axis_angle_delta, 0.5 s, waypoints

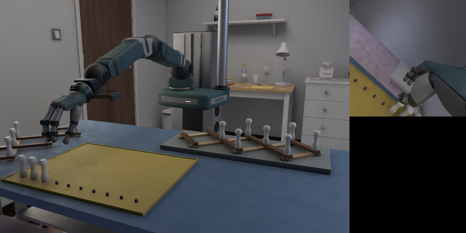R 900 171 905, 39 7 -92, 90 17 40, 33, tips 15 23 124, 24 71 125, 6 71 125. Base. Camera 1348 835 1127, -81 -55 -22, -56 83 -1

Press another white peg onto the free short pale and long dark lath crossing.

position: 2.9 -3.6 -2.5; rotation: 0.02 -0.39 -0.92 2.8; thumb: 0.0 0.0 0.0; index: 0.0 0.0 0.0; middle: 0.0 -0.1 0.0
base: 0.0 0.0 0.0
